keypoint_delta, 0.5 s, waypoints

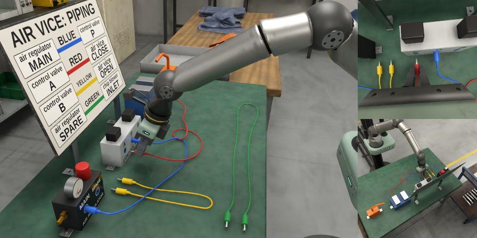R -104 517 710, -37 93 9, 24 0 97, 12. Camera 567, 0 50 86, 100 -1 0

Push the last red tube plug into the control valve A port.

R496500501504501510498501488
